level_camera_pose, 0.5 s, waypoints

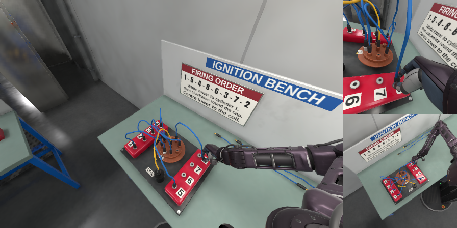R 156 605 293, -30 95 -8, -15 4 99, 4, tips 13 27 104, 13 49 105, 6 38 52, -8 34 48, -18 34 43. Base. Camera 1568, 0 72 70, 100 0 0
R539651323470595492485504599004t500500500i500500500m500500500r500500500l500500500 B500500500

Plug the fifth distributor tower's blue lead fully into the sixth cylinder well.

R518655312443580483471500596000t503525490i505476488r500500501
